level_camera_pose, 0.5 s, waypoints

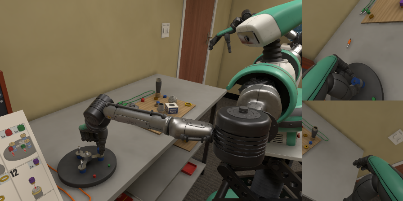R 422 195 1252, 0 100 0, -82 0 57, 96, tips 15 -12 123, 21 106 124, 4 106 125, -13 107 122, -28 104 102. L -154 430 568, 1 100 0, 46 0 -89, 7, tips 17 -29 124, 16 -58 126, 6 -45 63, -11 -43 55, -22 -42 50. Base. Camera 496, 2 40 92, 100 -4 0
R605549563500600500418500557096t500500500i500500500m500500500r500500500l500500500 L462607392501600500546500411007t500500500i500500500m500500500r500500500l500500500 B500500500

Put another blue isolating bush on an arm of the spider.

L461610392501600500546500411000t501488497i502511496
